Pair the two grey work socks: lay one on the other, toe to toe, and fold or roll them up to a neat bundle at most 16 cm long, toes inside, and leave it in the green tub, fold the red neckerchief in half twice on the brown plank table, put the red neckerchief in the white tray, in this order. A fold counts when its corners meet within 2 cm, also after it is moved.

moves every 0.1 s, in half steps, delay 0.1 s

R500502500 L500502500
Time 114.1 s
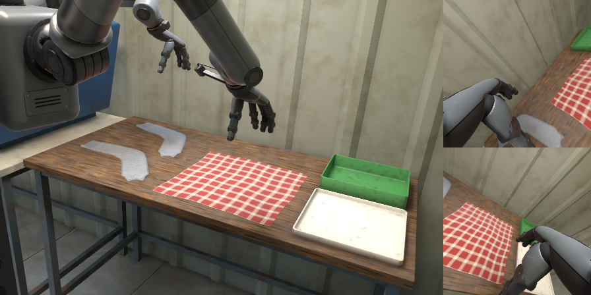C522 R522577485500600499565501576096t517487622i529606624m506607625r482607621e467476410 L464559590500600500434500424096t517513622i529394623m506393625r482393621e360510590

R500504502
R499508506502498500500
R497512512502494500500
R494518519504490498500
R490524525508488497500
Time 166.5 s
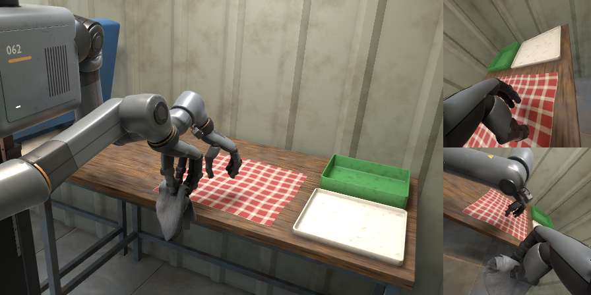C522 R483600448499600499567502574006t510527624i524548624m506551626r487550622e416568358 L510617505498600500405498470046t517485623i526422624m506422624r485422621e410600534

R502502502 B500500465
B500500472
L500504502 B500500480
Rr500494497 B500500488
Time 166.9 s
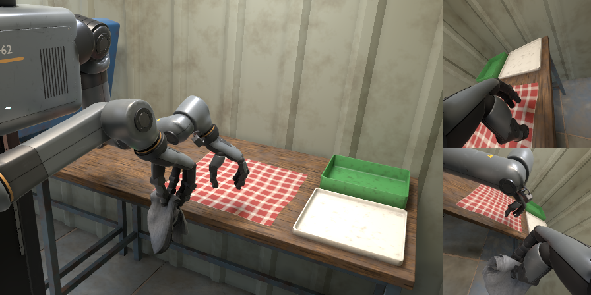C522 R480600436499600499575502567006t510527624i524548624m506551626r487551622e404568355 L513617490498600500402498480046t517485623i526422624m506422624r485422621e418600530

R500504502 B501500497
L502502502 B505500507
B512500519
B521501532
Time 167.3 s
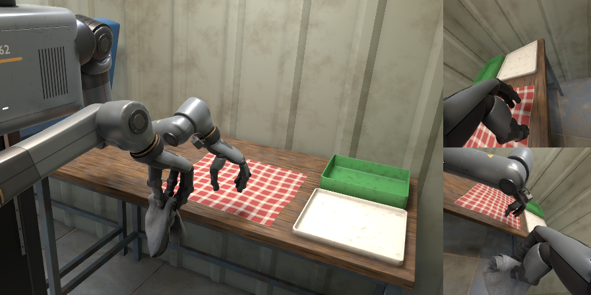C522 R480600435499600499576501565006t510527624i524548624m506551626r487550621e402568354 L514617488498600500402498482046t517485623i526422624m506422624r485422621e419600530

R508504499 L506506499 B529501544
B536502553
R506504501 B543502561
L500504502 B548503568
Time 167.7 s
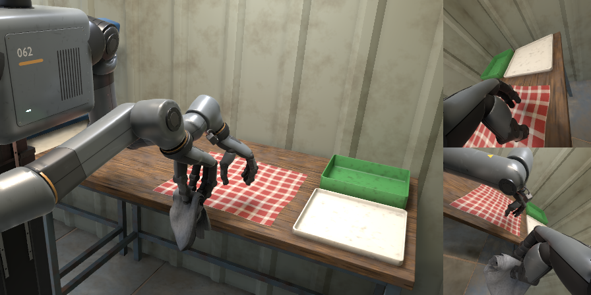C522 R494600442499600499567502574006t510527624i524548624m506551626r487550621e427568353 L521617500498600500405498470046t517485623i526422624m506422624r485422621e422599529

B551503572
R502502502500498500500 B552504576
B553504577
B553504577
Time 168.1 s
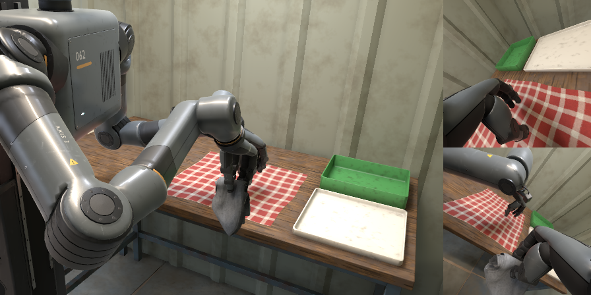C522 R517601460499600499549501587007t511527624i524548624m506551626r487549621e470568359 L531617522498600499413498451046t517485623i526422624m506422624r485422621e427599530

R498502502 B552504573
B549503569
R498502500 B544503562
B539502554
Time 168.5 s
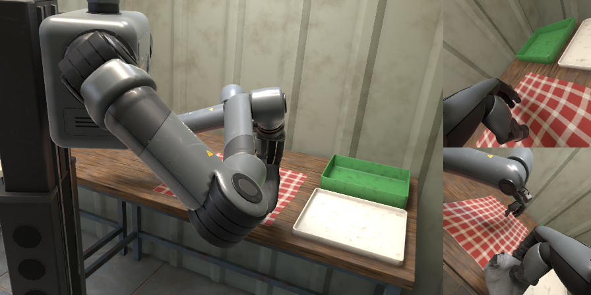C522 R537601484500600498528502596007t512527624i524549624m506551626r487549621e514568375 L536618548498600499426498432046t517485623i526422624m506422624r485422621e433599531

Rm500487493 B532502545
L498500498 B524501534
B516501523
R496500496 B508501511
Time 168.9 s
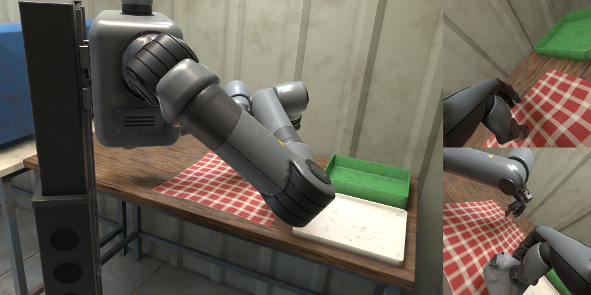C522 R546601501500600498514502599007t513527624i524549624m506551626r487548621e539568389 L537618564499600498437498422046t517485623i526422624m506422624r485422621e437599533

R497500494 L498500496 B502501507
B499501513
B499501527
R498502504 B500501541
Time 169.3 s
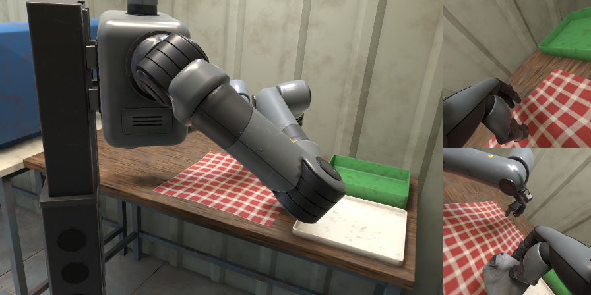C522 R547601504500600498512501599007t513527624i524549624m506551626r487548621e542568392 L536617566499600499439498421046t517485623i526422624m506422624r485422621e437600533

L499504506 B500501552
B500501560
B500501567
B500501572
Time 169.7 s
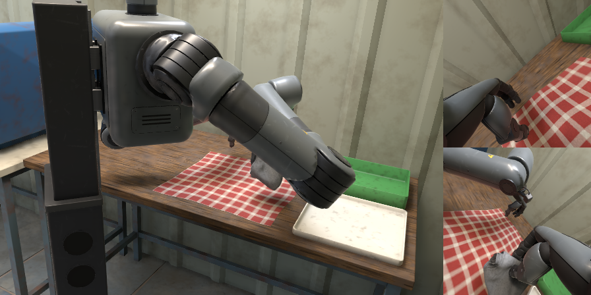C522 R539601518500600498497502600007t513527624i524549624m506551626r487548621e551568406 L519618578499600498451498413046t517485623i526422624m506422624r485422621e426599531

B500501576
R500502502 B500501578
B500501578
R498502500 B499501576
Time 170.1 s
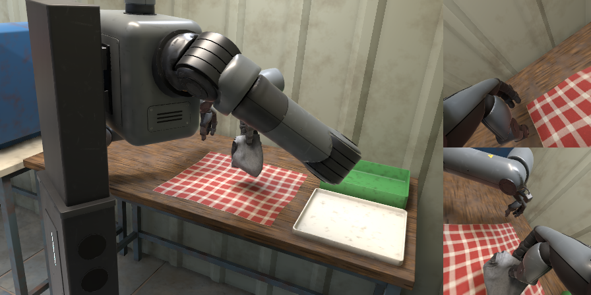C522 R524601536501600499475502597007t514527624i524549624m506551626r487548620e561568430 L492617591499600498472498404046t517485623i526422624m506422624r485422621e412599524

B499501572
B499501566
B500501557
R502502500 B499501547
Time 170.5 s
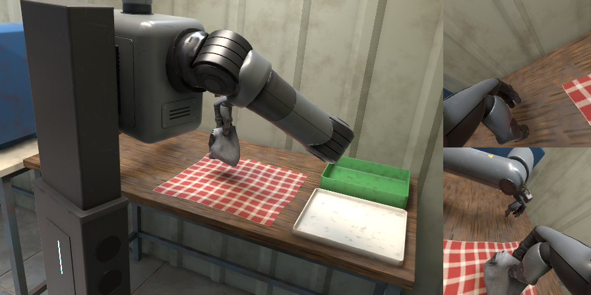C522 R506601550501600499455502589007t515527624i524549625m506550626r487547620e565568455 L462617596500600498493498400046t517485623i526422624m506422624r485422621e399599514

L502502500 B499501536
B499501525
B500501513
R504502498 L504502500
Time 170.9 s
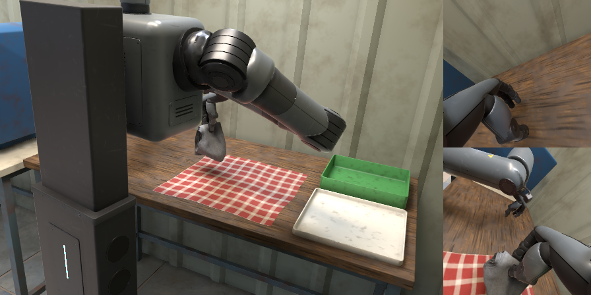C522 R495601556501600499445502583007t515527624i524549625m506550626r487547620e565568468 L446617597500600498505498400046t517485623i526422624m506422624r485422621e393599508

hold
R502502500
hold
hold
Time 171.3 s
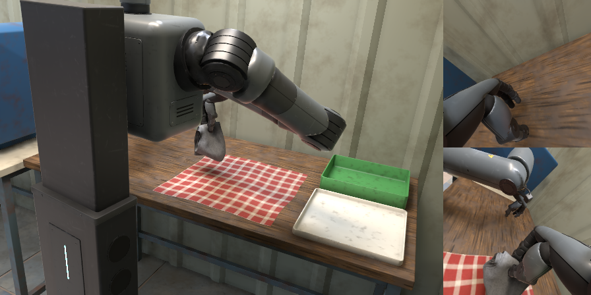C522 R495601557501600499444502583007t515527624i524549625m506550626r487547620e565568469 L446617597500600498505498400046t517485623i526422624m506422624r485422621e393600508

hold
hold
B500500500
hold
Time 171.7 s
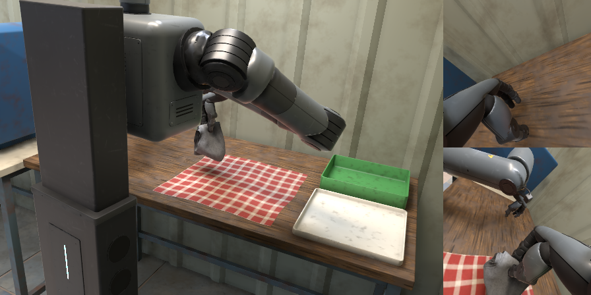C522 R495601556501600499445502583007t515527624i524549625m506550626r487547620e565568469 L446617597500600498505498400046t517485623i526422624m506422624r485422621e393600508

hold
hold
hold
hold
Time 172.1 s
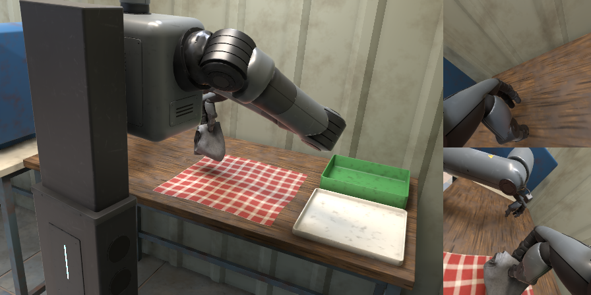C522 R495601556501600499445502583007t515527624i524549625m506550626r487547620e565568469 L446617597500600498505498400046t517485623i526422624m506422624r485422621e393600508

hold
hold
hold
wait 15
R504502500500502500500
